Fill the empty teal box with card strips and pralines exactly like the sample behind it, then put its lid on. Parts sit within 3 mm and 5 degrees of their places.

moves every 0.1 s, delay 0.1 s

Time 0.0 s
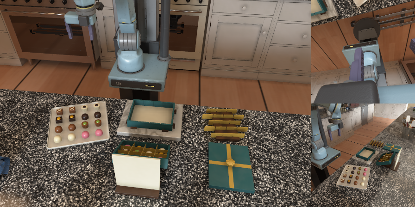C540 R442619477500600501401500515072e465569555

hold
B500502506
B500506520
B500511537
B500515552
B501517560
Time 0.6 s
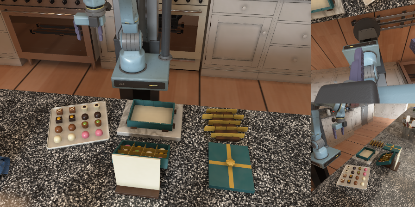C540 R454619475500600501400500507072e469569555

B502518561
B502516555
B502512543
B501505526
hold
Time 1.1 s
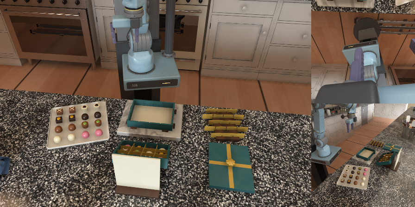C540 R487619472500600501401500487072e487569554

hold
hold
hold
hold
R500499500
R500493500e500493500
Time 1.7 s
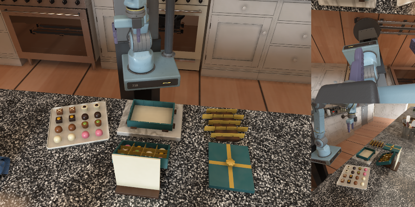C540 R486619472500600501401500487072e486569554

R500484500e500484500
R500478500e500479500
R500475500e500479500
R500476500e500480500
R500479500e500480500
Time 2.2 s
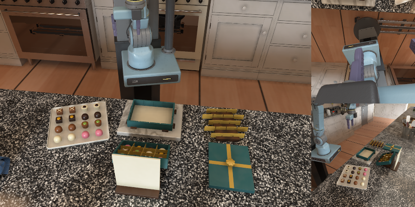C540 R486608472500600501401500487072e486559554

R500482500e500480500
R500486500e500480500
Re500488500
hold
hold
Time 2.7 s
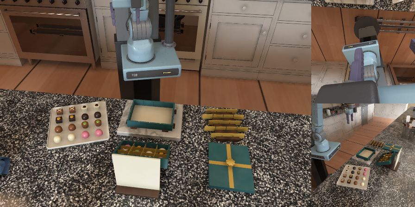C540 R486601472500600501401500487072e486552554

hold
hold
R497505497500500500464
R493512493
R487524487500499500500
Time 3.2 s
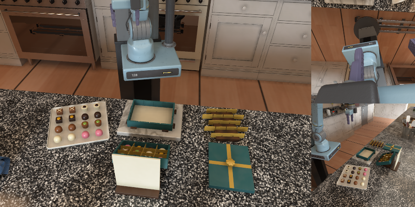C540 R485604471500600501401500487060e486552552

R483533483
R479538480500499500500
R478541478
R477542477499499500500
R477542478
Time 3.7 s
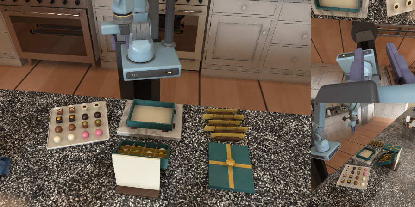C540 R475622461500600501401501485036e486555542

R477542478499499501500
R478542478500498501500
R478542478
R478542478499499500500
R477542477499499500500
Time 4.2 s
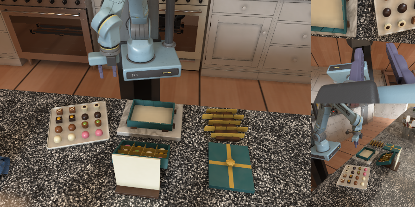C540 R463646450500600501402500482036e483563525

R478541478
R478543479499499500500
R480544480
R485544484499499500500
R491543490
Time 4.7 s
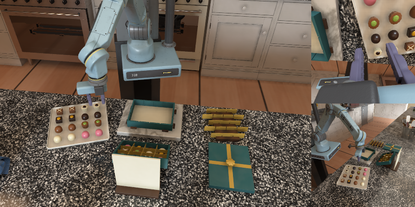C540 R450672438500600500402500480036e475579504

R496532495500499500500
R498519498
R500509499
hold
hold
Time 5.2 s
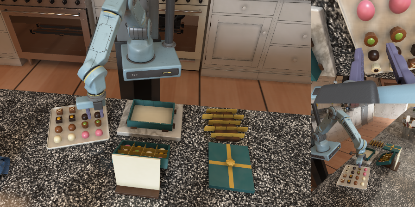C540 R449682437500600500402500479036e473584500

hold
R499503503
R499507505
R499512504501500500500
R500516501
R500519499
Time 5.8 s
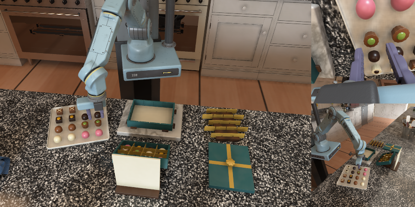C540 R449685438500600501402500479036e472586498

R500518500
R500513500
R499507500
R499502500
R500501500
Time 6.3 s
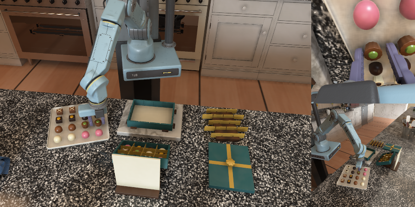C540 R449692438500600501402500479036e471589496

R500500500500500500487
R500500500
hold
hold
R500500500500500500493
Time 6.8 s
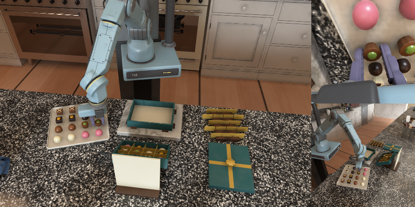C540 R449692438500600501402500479027e471589496

hold
hold
hold
R500489500
R501478500500499500500
R505472501500493500500
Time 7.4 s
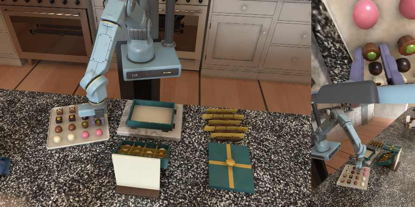C540 R449691438500600501402501479026e472588497

R509475502500487500500
R512476503500483500500
R514478504500482500500
R517482504500482500500
R519486504500483500500
